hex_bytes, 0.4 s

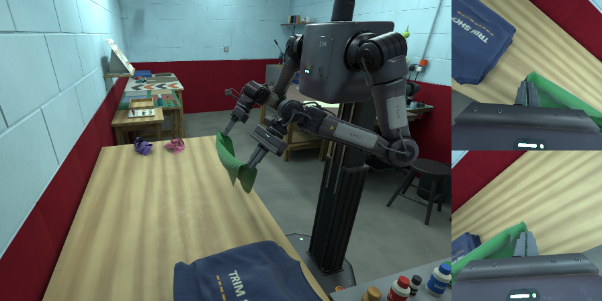R -2 379 992, -56 80 -20, 9 30 95, 2. L 83 383 715, -56 81 -19, -63 -27 73, 2. Base. Camera 1463, 0 42 91, 100 0 0

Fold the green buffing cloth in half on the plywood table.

8259D28F87A57AE7B1FFF6A08F69688397748BAFFF800800800
